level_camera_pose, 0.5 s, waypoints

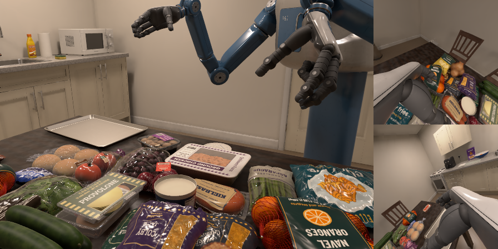R -149 1 1370, -17 49 -86, -98 -3 18, 136, tips 21 -15 175, 30 148 177, 6 149 178, -18 150 173, -40 147 146. L 224 126 696, -66 75 -8, -44 -30 85, 125, tips 21 6 177, 33 -140 178, 9 -141 178, -14 -57 93, -31 -55 84. Camera 1195, 0 31 95, 100 0 0
R463500592483549414402497518136t500500500i500500500m500500500r500500500l500500500 L556532424434575492456470585125t500500500i500500500m500500500r500500500l500500500

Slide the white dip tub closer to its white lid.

R463500593483549414402497518136 L513555417457584468430491571126t500502500i500499500m500501500r500500501l501500500
